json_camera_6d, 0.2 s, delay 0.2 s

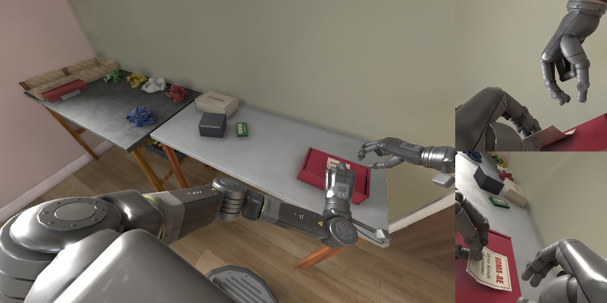R 478 32 576, -16 43 89, -53 -80 29, 20, tips 15 29 124, 23 65 126, 6 64 125, -10 40 66, -21 39 59. L 387 73 577, 40 -23 89, -9 95 29, 0, tips 14 -41 123, 23 -50 125, 6 -53 124, -10 -43 56, -22 -42 51. Base. Head 31 45. Camera 1378, -3 -68 -74
{"right": {"position": [0.478, 0.032, 0.576], "rotation": [-0.834, 0.421, -0.357, -0.528, -0.798, 0.291], "gripper": 0.020, "thumb": [0.015, 0.029, 0.124], "index": [0.023, 0.065, 0.126], "middle": [0.006, 0.064, 0.125], "ring": [-0.010, 0.040, 0.066], "little": [-0.021, 0.039, 0.059]}, "left": {"position": [0.387, 0.073, 0.577], "rotation": [0.911, 0.200, -0.360, -0.094, 0.952, 0.292], "gripper": 0.000, "thumb": [0.014, -0.041, 0.123], "index": [0.023, -0.050, 0.125], "middle": [0.006, -0.053, 0.124], "ring": [-0.010, -0.043, 0.056], "little": [-0.022, -0.042, 0.051]}, "base": [0.000, 0.000, 0.000], "head": [0.547, 0.790]}

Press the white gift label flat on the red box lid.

{"right": {"position": [0.456, 0.024, 0.589], "rotation": [-0.834, 0.422, -0.356, -0.528, -0.798, 0.291], "gripper": 0.020, "thumb": [0.015, 0.029, 0.125], "index": [0.024, 0.064, 0.125], "middle": [0.006, 0.064, 0.125], "ring": [-0.010, 0.040, 0.066], "little": [-0.021, 0.039, 0.059]}, "left": {"position": [0.387, 0.073, 0.577], "rotation": [0.911, 0.201, -0.359, -0.095, 0.952, 0.292], "gripper": 0.000, "thumb": [0.014, -0.052, 0.119], "index": [0.021, -0.041, 0.121], "middle": [0.006, -0.048, 0.122], "ring": [-0.010, -0.043, 0.056], "little": [-0.021, -0.041, 0.052]}, "base": [0.000, 0.000, 0.000], "head": [0.546, 0.790]}
